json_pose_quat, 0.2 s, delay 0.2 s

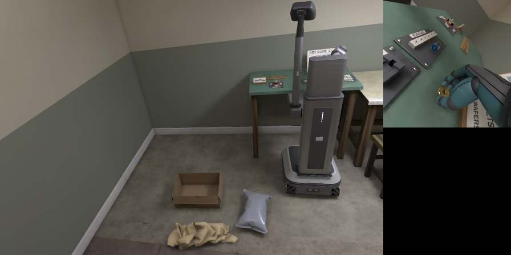R 507 -140 23, 0 0 -100, 9 100 0, 21, tips 13 23 104, 20 56 105, 5 56 105. Base. Camera -1815 417 948, 81 27 -52, 22 -96 -16
{"arm": {"position": [0.507, -0.140, 0.023], "rotation": [0.001, 0.046, 0.999, -0.002], "gripper": 0.021, "thumb": [0.013, 0.023, 0.104], "index": [0.020, 0.056, 0.105], "middle": [0.005, 0.056, 0.105]}, "base": [0.000, 0.000, 0.000]}

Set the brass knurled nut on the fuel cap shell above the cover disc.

{"arm": {"position": [0.482, -0.059, 0.050], "rotation": [-0.002, -0.157, 0.988, -0.002], "gripper": 0.006, "thumb": [0.014, 0.035, 0.101], "index": [0.019, 0.049, 0.103], "middle": [0.005, 0.050, 0.103]}}
